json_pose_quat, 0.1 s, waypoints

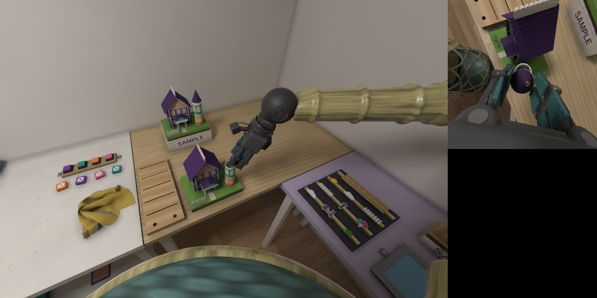R 528 -10 189, 6 39 -92, 99 -15 0, 41. Base. Head 5 45. Camera 132 7 621, 71 6 -70, 8 -100 0
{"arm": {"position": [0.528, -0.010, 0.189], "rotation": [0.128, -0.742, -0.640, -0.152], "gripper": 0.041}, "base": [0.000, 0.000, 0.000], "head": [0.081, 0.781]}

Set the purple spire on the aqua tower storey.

{"arm": {"position": [0.527, -0.009, 0.185], "rotation": [0.131, -0.741, -0.640, -0.154], "gripper": 0.032}, "head": [0.077, 0.781]}
